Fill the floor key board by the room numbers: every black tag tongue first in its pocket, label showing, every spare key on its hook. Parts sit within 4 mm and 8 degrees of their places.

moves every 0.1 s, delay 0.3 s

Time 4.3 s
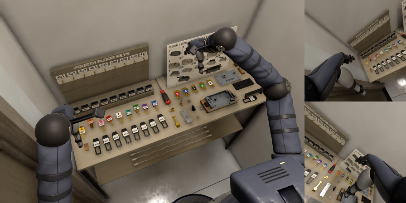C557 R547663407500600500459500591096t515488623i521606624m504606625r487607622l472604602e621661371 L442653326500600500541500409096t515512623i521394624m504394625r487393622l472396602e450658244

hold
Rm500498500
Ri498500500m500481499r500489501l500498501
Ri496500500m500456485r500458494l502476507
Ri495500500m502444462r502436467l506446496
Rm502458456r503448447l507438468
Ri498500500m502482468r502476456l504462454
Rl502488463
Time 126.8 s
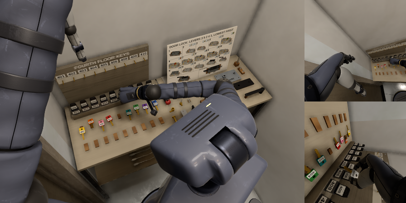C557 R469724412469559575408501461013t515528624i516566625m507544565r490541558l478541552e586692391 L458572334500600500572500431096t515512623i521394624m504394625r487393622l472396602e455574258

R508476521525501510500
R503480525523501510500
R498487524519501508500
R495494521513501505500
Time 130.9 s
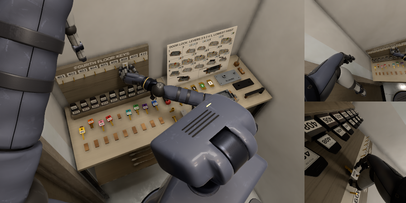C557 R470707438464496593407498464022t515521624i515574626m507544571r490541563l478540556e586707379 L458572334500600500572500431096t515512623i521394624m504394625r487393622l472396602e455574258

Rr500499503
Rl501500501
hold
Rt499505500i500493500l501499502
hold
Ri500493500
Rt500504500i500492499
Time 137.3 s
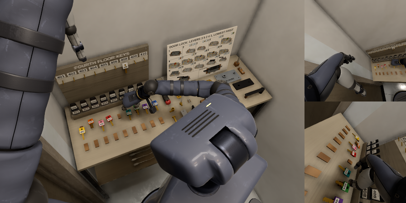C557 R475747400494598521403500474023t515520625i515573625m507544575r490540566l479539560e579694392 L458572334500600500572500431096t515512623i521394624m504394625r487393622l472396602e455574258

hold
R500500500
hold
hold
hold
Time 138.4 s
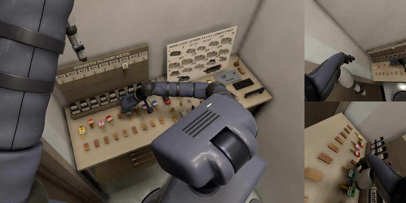C557 R472755400495598517404500473023t515520625i515573625m507544575r490540566l479539560e575696391 L458572334500600500572500431096t515512623i521394624m504394625r487393622l472396602e456574258

R501500500
hold
Rt500505499i500497500
Rt500506499i500496500
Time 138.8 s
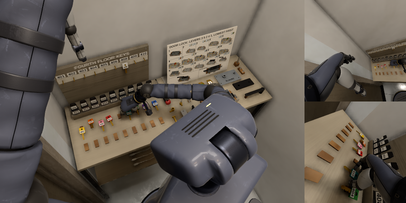C557 R472758400495598517404500473023t515520625i515573625m507544575r490540566l479539560e574697390 L458572334500600500572500431096t515512623i521394624m504394625r487393622l472396602e456574258

Rt500505500
Rt500503500i500496500
Rt500503500i500496500
Rt500504500i500496500
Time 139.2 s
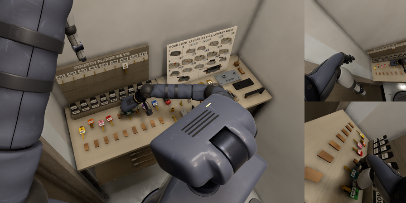C557 R472758401495598517404500473017t515525624i515570625m507544574r490540566l479539560e574697390 L458572334500600500572500431096t515512623i521394624m504394625r487393622l472396602e456574258

Rt500501500i500498500
Rt500503499i500497499m500500499r500500499l500500499
R500498500t500506498i501493498m500500497r500500497l500500497
R500487500
R501475502502500500500t501507499m500500497r500500497
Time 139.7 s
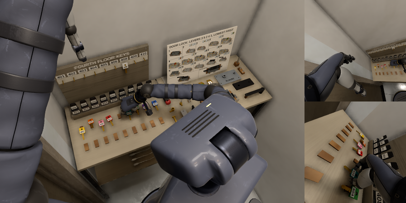C557 R472758401495598517404500473014t515527624i515567626m507544574r490540566l479539560e574697390 L458572334500600500572500431096t515512623i521394624m504394625r487393622l472396602e456574258

R507469507509499503500m500500497r500500497l501501498
R515468513517499506500m500500497l501501498
R520469517522499508500t500506499m500500497r500500497l501501498
R521469519524498508500m500500497l500500498
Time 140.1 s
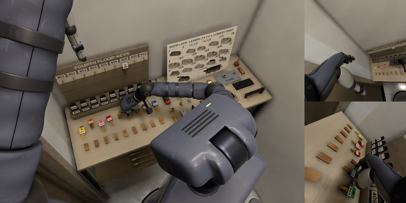C557 R472751401495598520404500473013t515527624i516566625m507544571r490540563l479539557e577694392 L458572334500600500572500431096t515512623i521394624m504394625r487393622l472396602e456574258

R521471519525498508500
R521472519525499509500m500500497r499501498l500500498
R520472520525499509500
R520472520525498509500
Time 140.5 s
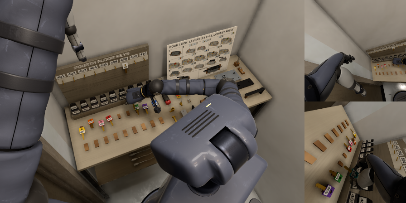C557 R480737410484585550404499471013t515527624i516566625m507544567r491540560l479540554e591689392 L458572334500600500572500431096t515512623i521394624m504394625r487393622l472396602e456574258

R521472521525498509500
R521473521525498509500r500502499l500501500
R520473521525499509500
R519473522525499509500
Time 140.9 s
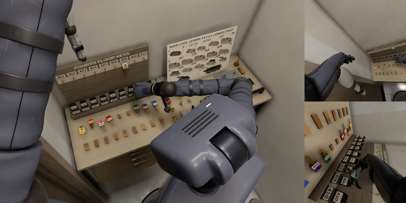C557 R489724419473558576405498468013t515527624i515566625m507544565r490541558l479541553e605684388 L458572334500600500572500431096t515512623i521394624m504394625r487393622l472396602e456574258

R514476525525499508500
R509480528524499508500
R502488527520500506500
R498495522514500504500
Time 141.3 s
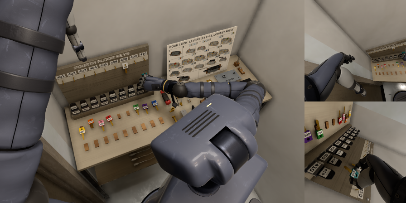C557 R497710429465523591407498464013t515527624i515566625m507544565r490542557l478541552e614687380 L458572334500600500572500431096t515512623i521394624m504394625r487393622l472396602e456574258

R496498513507500503500
hold
hold
hold
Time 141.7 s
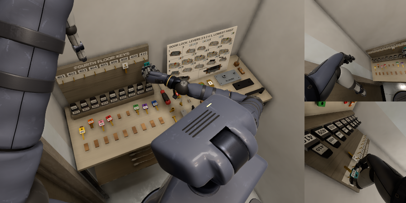C557 R498705439463497593407500463013t515527624i515566625m507544565r490542557l478542552e610701371 L458572334500600500572500431096t515512623i521394624m504394625r487393622l472396602e456574258

R498502505501501501500
R496503511
R494504514500501501500
R494503514
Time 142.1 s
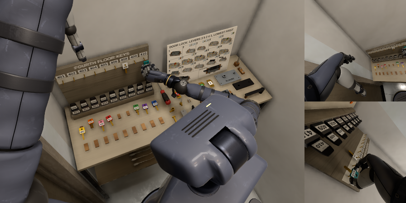C557 R497704439463496593407500463013t515527624i515566625m507544565r490542557l478542552e609702370 L458572334500600500572500431096t515512623i521394624m504394625r487393622l472396602e456574258

R495503513
R496502510
R498503505
Rt501507498m500501500
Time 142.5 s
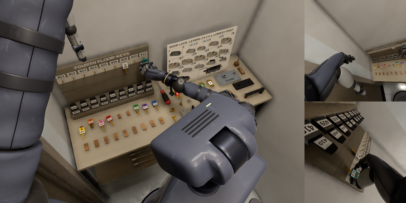C557 R495706446465495593406499465013t515527624i515566625m507544565r490542557l478542552e604705371 L458572334500600500572500431096t515512623i521394624m504394625r487393622l472396602e456574258

R500501500
hold
hold
R501499499
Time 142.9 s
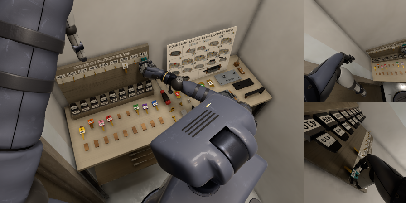C557 R494707448465495593407499465013t515528624i515566625m507544565r490542557l478542552e603706371 L458572334500600500572500431096t515512623i521394624m504394625r487393622l472396602e456574258

R501498498
R500499500
R500500502
R500501501
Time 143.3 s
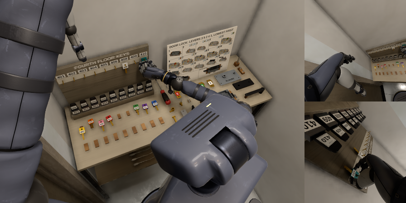C557 R494707447465495593407499464013t515528624i515567625m507545565r490542557l478542552e603705371 L458572334500600500572500431096t515512623i521394624m504394625r487393622l472396602e456574258

R500501500
hold
R500501500
hold
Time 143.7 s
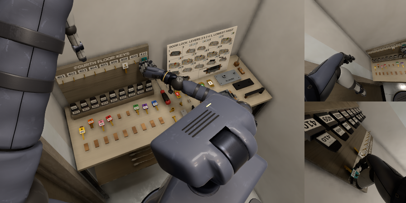C557 R494707448465495593407499465013t515528624i515567625m507545565r490542557l478542552e603706371 L458572334500600500572500431096t515512623i521394624m504394625r487393622l472396602e456574258

hold
R500499498
R500498498
R500499499
R499500501
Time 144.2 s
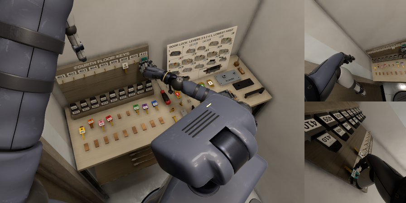C557 R494707448465495593407499465013t515528624i515567625m507545565r490542557l478542552e603706371 L458572334500600500572500431096t515512623i521394624m504394625r487393622l472396602e456574258

R499501501
hold
R500501500
hold
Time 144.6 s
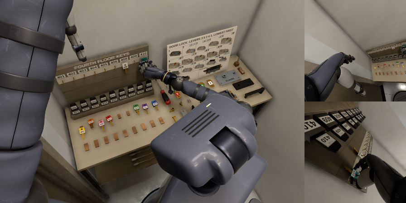C557 R494707447465495593407499464013t515528624i515567625m507545565r490542557l478542552e603706371 L458572334500600500572500431096t515512623i521394624m504394625r487393622l472396602e456574258

hold
R501500499
R501498499
R500499500
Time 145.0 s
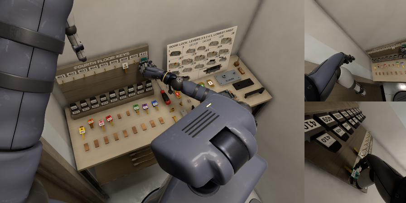C557 R494707448465495593407499465013t515528624i515567625m507545565r490542557l478542552e602706371 L458572334500600500572500431096t515512623i521394624m504394625r487393622l472396602e456574258

R499500501
R499501501
hold
R500501500
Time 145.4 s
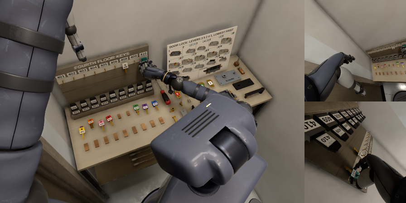C557 R494707448465495593407499465013t515528624i515567625m507545565r490542557l478542552e603706371 L458572334500600500572500431096t515512623i521394624m504394625r487393622l472396602e456574258

hold
hold
Rt501505499i500495499
Rt501502500i500498500
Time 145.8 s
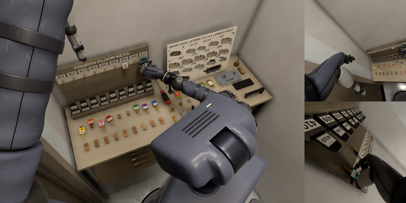C557 R494707448465495593407499465013t515528624i515567625m507545565r490542557l478542552e602706371 L458572334500600500572500431096t515512623i521394624m504394625r487393622l472396602e456574258

Rt500499500i500501500
Rt500498500i500502500
Rt500497500i500503500
Rt500496500i500504500
Rt500496500i500503500m500499502r500500502l500500501
